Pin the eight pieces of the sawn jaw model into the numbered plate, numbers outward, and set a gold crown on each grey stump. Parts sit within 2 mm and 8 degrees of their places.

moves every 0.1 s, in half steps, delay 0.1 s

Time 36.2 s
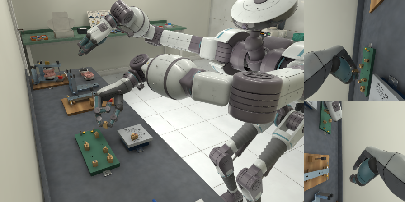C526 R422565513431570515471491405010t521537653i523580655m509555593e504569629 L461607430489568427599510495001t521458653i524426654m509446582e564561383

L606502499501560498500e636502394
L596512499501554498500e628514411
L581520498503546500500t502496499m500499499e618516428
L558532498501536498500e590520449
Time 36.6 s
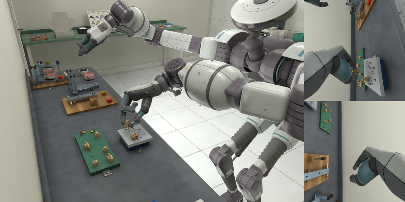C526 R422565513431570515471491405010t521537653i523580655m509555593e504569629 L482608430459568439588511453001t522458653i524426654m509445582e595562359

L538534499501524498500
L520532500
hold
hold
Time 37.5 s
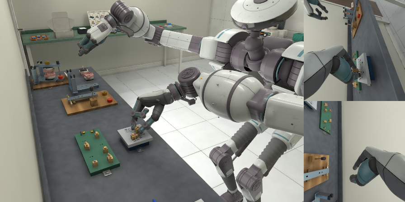C526 R422565513431570515471491405010t521537653i523580655m509555593e504569629 L487613430453568444582510444002t523458653i524426654m509445582e603565355

L503502490
L502502494
L502504497
L500508500
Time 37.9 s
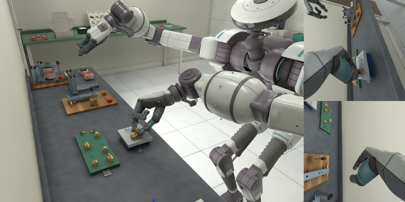C526 R422565513431570515471491405010t521537653i523580655m509555593e504569629 L487613428454568443582510444002t523458653i524426654m509445582e605566354

L500510500
hold
hold
hold
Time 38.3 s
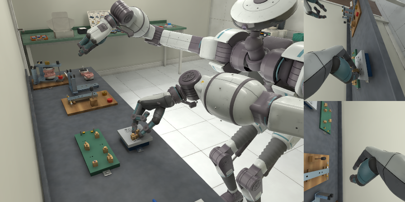C526 R422565513431570515471491405010t521537653i523580655m509555593e504569629 L487615428454568443582509444002t523458653i524426654m509445582e605567354

L500502500t500498500i500502500
L500506500t499500500i500501500
L500508500t500501500i500499500
hold
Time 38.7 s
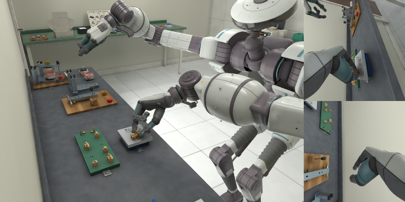C526 R422565513431570515471491405010t521537653i523580655m509555593e504569629 L487615428454568443582509444003t522458653i524425655m509445582e605567354

L500504500t501501500i500499500
Li500498500
Lt500502500i500498500
L500496500
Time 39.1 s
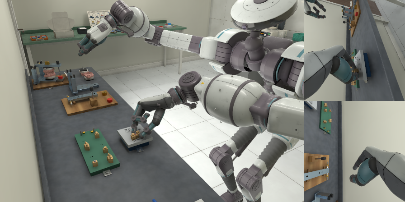C526 R422565513431570515471491405010t521537653i523580655m509555593e504569629 L487616428454568443582510444004t522459653i524424655m509445582e605568354

L500486500t500503500
L498474499498498499500m500500502
L494470495500492500500i499499500m500501506e491472506
L487472490500486500500t499501500i499498500m500500505e479478512
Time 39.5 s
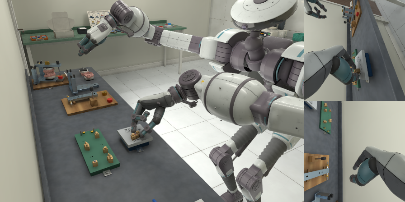C526 R422565513431570515471491405010t521537653i523580655m509555593e504569629 L487614427454568443583509444008t522462653i524423655m509445582e605566354

L477480481501474498500t499501500m500498505e465484517
L469486472501462498500m500500503e445490527
L459492462502448501500m500500503e427492538
L452498457502440501500m500500502e415496547
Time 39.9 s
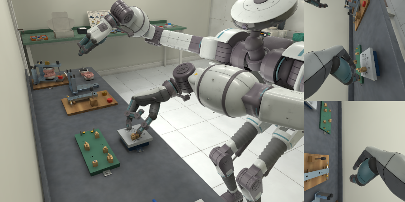C526 R422565513431570515471491405010t521537653i523580655m509555593e504569629 L483609422467569435592509463010t522463653i523421655m509445589e595562359

L446500452502436501500m500500502e413492553
L445504450501434498500t500501500m500500502
L447508448500434500500
L450512450500438500500m500501502
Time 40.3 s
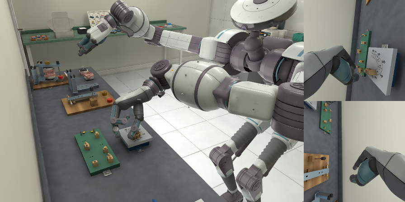C526 R422565513431570515470491405010t521537653i523580655m509555593e504569629 L475609413494570429600509501010t521463653i523421655m509445591e582561367

L455516454500444500500e430514558
L461518459500452500500e442510552
L471518471499466502500
L481518481497478500500
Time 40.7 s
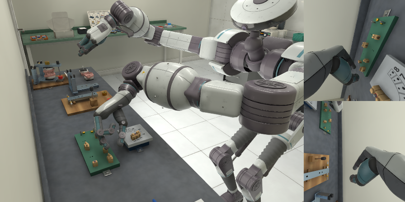C526 R422565513431570515470491405010t521537653i523580655m509555593e504569629 L467612404523571433592508539010t521464653i523421655m509446593e568564378

L493514490497490500500
hold
hold
L500500500500500500500
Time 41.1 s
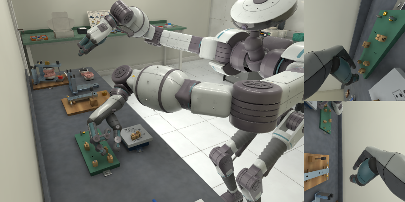C526 R422565513431570515471491405010t521537653i523580655m509555593e504569629 L465615402529570435587509548010t521464653i523421655m509446593e565566382

hold
hold
hold
L498512499
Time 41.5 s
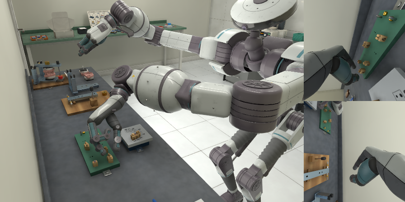C526 R422565513431570515471491405010t521537653i523580655m509555593e504569629 L465615402529570435587509549010t521464653i523421655m509446593e564566382

L498524499t500499500i500501500
L498532499
L500526500t500496499i500504499m500500497
L500520500t500498500i500501500m499500500
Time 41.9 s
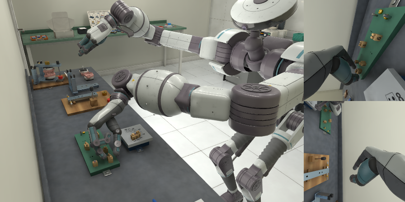C526 R422565513431570515471491405010t521537653i523580655m509555593e504569629 L464619401529570435587508549009t521463653i523421655m509446593e564569382

L500514500i500502500m500500499
L500508500t500497499i500503499m500500497
Lt500500501i500500501m500500501
Lt500499500i500501500m500500501
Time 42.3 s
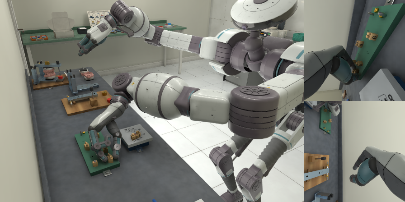C526 R422565513431570515471491405010t521537653i523580655m509555593e504569629 L464622402529570435587509549004t522460652i524425654m509446590e564571382

Lt500502501i500498501m500500503
Lt500498500i500503500
Lt500496500i500504500
Lt500495500i501505500
Lt500499500i500501500
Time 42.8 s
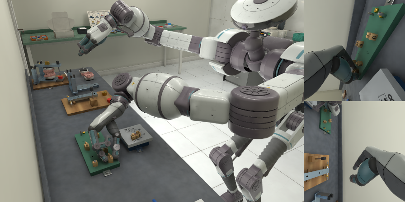C526 R422565513431570515471491405010t521537653i523580655m509555593e504569629 L464622402529570435587509548003t521459653i524426655m509446593e564571382

Lt501497499i501504499m500500498
Lt501496498i501506498m500501496
Lt500494498i501507498
Lm500500496
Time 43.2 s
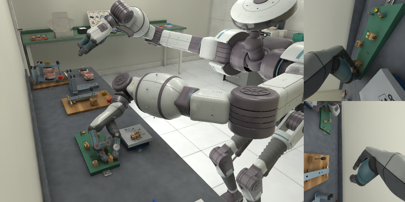C526 R422565513431570515471491405010t521537653i523580655m509555593e504569629 L464622402529570435587509548001t522459653i524427655m509446590e564571382

Lt500494499m500500496
Lm500500496
Lm500500496
hold
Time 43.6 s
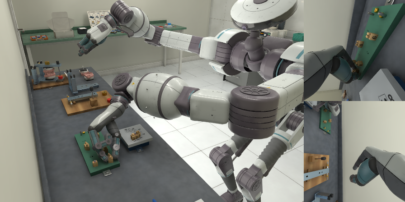C526 R422565513431570515471491405010t521537653i523580655m509555593e504569629 L464622402529570435587509549001t521458653i524427655m509446586e564571382

L500498500m500499497
L500490500
L500480500
L500468500e504478498
